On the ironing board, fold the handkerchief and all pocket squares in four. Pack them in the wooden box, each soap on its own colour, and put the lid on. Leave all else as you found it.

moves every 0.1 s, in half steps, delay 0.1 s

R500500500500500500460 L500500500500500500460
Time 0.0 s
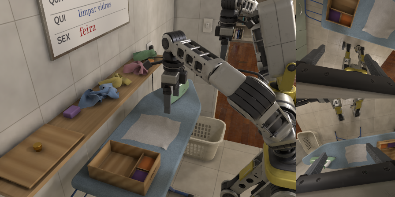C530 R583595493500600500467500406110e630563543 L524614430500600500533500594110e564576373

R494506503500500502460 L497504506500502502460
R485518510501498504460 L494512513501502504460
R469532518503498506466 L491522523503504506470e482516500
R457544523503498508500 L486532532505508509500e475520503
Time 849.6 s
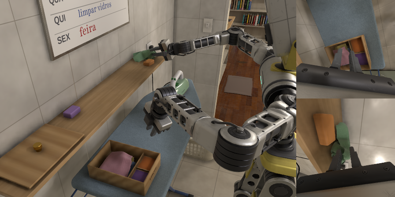C530 R508624592422530554462408497023e621598578 L505650437477591535548542423020e553598355

hold
hold
hold
R502504500
R504506501
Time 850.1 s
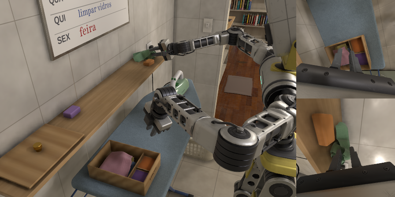C530 R507624593422530554462408497023e621598578 L505649437477591535548542423020e553598355

R506508501
R506508501
R504508501
R504508501
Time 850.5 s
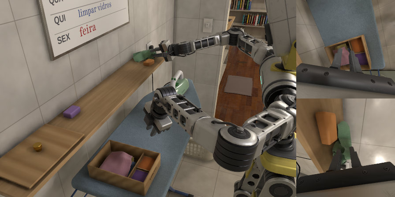C530 R509625593422530554462408497023e622599578 L505649437477591535548542423020e553598355

hold
hold
hold
R500500500500500500494
R500500498
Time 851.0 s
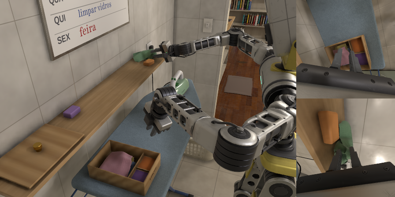C530 R509626593422530554462408497023e622599578 L505649437477591535548542423020e553598355

R502500498500500500494
hold
R502502498500500500497
hold
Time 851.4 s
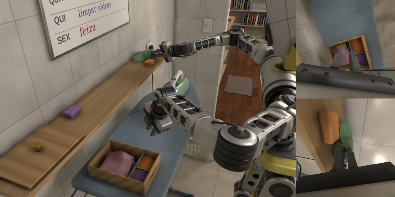C530 R509626593422530554462408497011e622599579 L505649437477591535548542423020e553598355

R500502500500500500497
R500500500
hold
hold
R500500500500500500497
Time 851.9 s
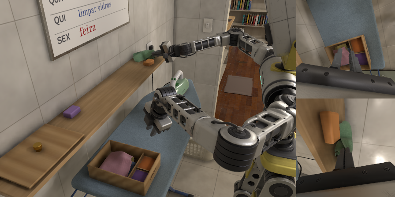C530 R510626592422530554462408497002e622599579 L505649437477591535548542423020e553598355

hold
hold
R500500500500500500504
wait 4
R500494500
R502488502498500498500
R501480504
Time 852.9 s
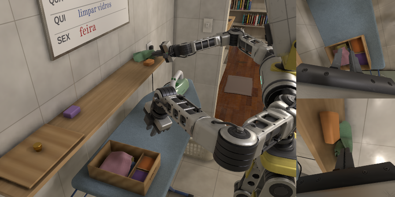C530 R510626592422530554462408497002e622599579 L505650437477591535548542423020e553598355

R503474506496502499500
R503470506
R505466507496502499500
R505466507
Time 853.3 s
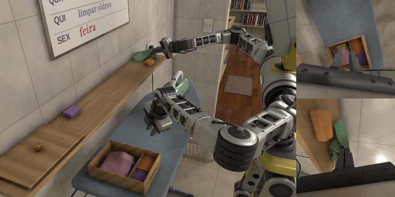C530 R510621593422532554461408499002e623597579 L505650437477591535548542423020e553598355

R503466506496500497500
R503468506e503478496
R503466506496502499500
R503466506496502499500
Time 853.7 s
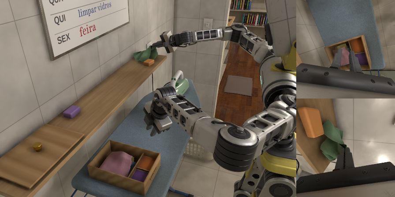C530 R511613595423535554460408502002e624593578 L505650437477591535548542423020e553598355

R503468506496502499500
R503468506496502499500
R503466504496500499500
R503466504496500499500
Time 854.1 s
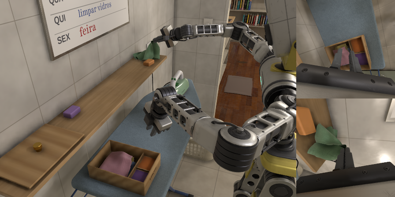C530 R512606596424537554460409505002e625591578 L505649437477591535548542423020e553598355

R503466506496502499500
R503468506496502499500
R503468506496502499500
R503468506496500499500
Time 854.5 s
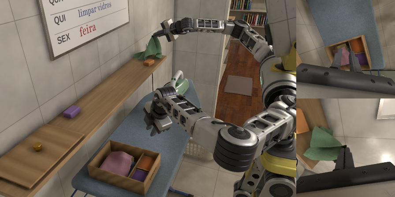C530 R513599598425539553459409509002e625588577 L505649437477591535548542423020e553598355

R501472504496500497500
R501478504
R502484502498502500500
hold
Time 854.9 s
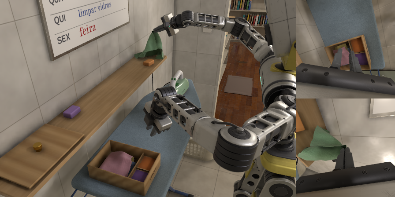C530 R513593599425541552458410511002e624586576 L505650437477591535548542423020e553598355

R500498500
hold
hold
hold
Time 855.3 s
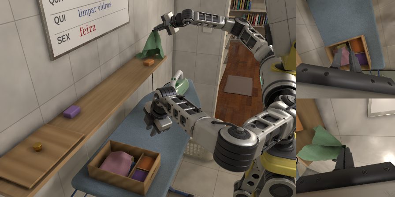C530 R513592599425541553459410512002e624585576 L505650437477591535548542423020e553598355

hold
hold
hold
hold
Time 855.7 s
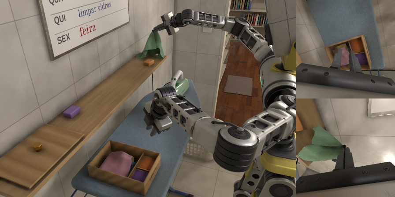C530 R513592599425541553459410512002e624586576 L505649437477591535548542423020e553598355

R502490502498500500500 L502500502500500498510
R501478504496500497500 L503500504503500494500
R503464506494500497500 L505500505507500493500
R505454507494502497500 L507500507507500493500
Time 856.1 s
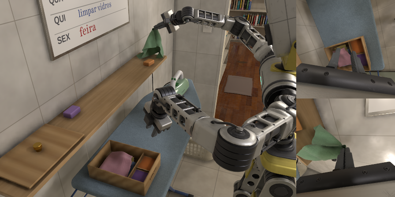C530 R513589599426543552458410513002e624585576 L505649438480591537550542424030e552598355

R509446507492504497500 L511500509509500489500
R510444503493502495500 L513502512510500487500
R510446501493502495500 L513502510510498487500
R508448499493502495500e486466480 L515500512511498489500
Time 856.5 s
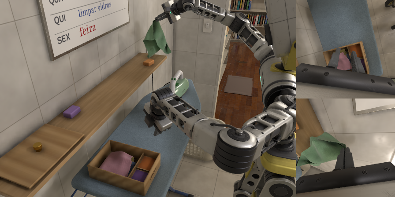C530 R515577601428548550455413519002e622580573 L508650440487589543553543427030e552599355

R510450497491502495500 L517500512512500487500
R513450496491502493500 L517500512514500484500
R519450490489500492500 L518500515516500482500
R524448483489498492500 L520500517516500482500
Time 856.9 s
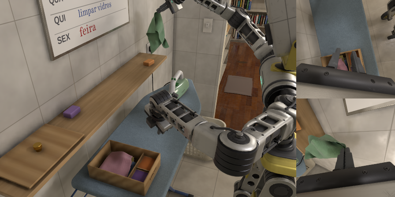C530 R517568600431554548452416525002e618573569 L511650442495587550558543431030e553601354

R531448478489498491500 L522500517517498480500
R536454474489498489500 L522500519517498480500
R534466470489498491500 L522500519517500480500
R532480468489496491500 L522498517517500480500
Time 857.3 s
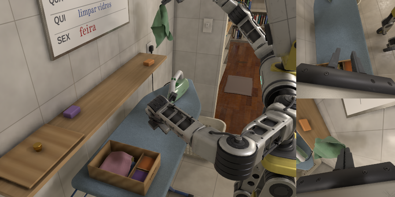C530 R525556594434563541445422532002e617567564 L516650447508578562566542438030e553603353

R530496468489496489500 L520498515516500482500
R529504463492494487500 L518498515516500482500e502506498
R524510455492494485500 L516498514514498484500
R523512449492494485500 L514498514512498483500
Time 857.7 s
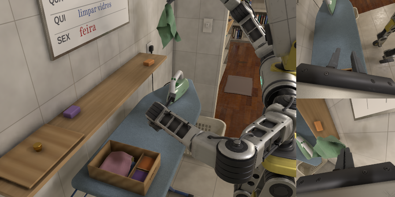C530 R531555587439571534438430535002e618564562 L520649450518568571572540443030e553606353

R521514444494494487500 L515500512512500485500
R520516440494492487500 L515498512514500486500
R518518440492492485500 L515498512514500486500
R516520438492492485500 L515498512512500485500
